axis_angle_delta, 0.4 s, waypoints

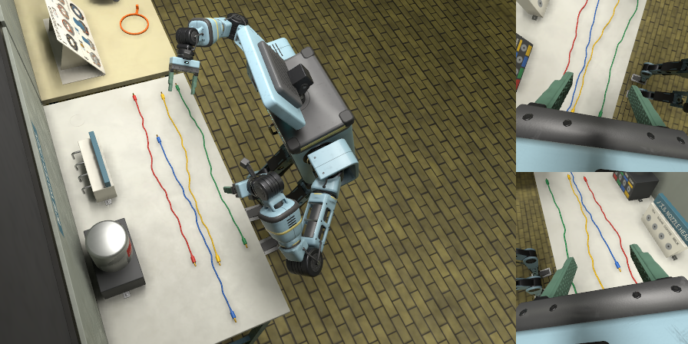R 405 -314 250, 38 72 -58, 92 -22 32, 82. L 378 189 327, 18 -53 -83, -98 -10 -15, 85. Base. Camera 773 802 1725, -30 -40 -87, -91 40 13

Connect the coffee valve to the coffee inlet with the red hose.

right position: 4.3 -0.7 -5.6; rotation: -0.49 -0.65 0.58 21.6; gripper: 7.4
left position: 4.4 1.2 -4.4; rotation: 0.97 -0.03 -0.23 14.3; gripper: 7.8
base: 0.0 0.0 0.0
